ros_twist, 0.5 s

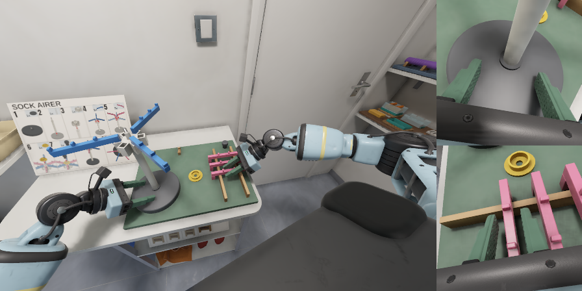R 482 -223 61, 19 76 -62, 97 -24 0, 30. L 529 78 60, 24 -78 -58, -96 -29 0, 70. Base. Head -26 43. Camera 176 -36 525, 66 -32 -68, -43 -90 0

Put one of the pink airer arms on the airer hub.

right_twist: {linear: {x: 0.000, y: 0.000, z: -0.015}, angular: {x: 0.02, y: -0.01, z: 0.00}}
right_gripper: {position: 0.000}
left_twist: {linear: {x: 0.000, y: 0.000, z: 0.000}, angular: {x: 0.00, y: 0.00, z: 0.00}}
left_gripper: {position: 0.070}
cmd_vel: {linear: {x: 0.000, y: 0.000}, angular: {z: 0.000}}
head: {pan: 0.00, tilt: 0.00}
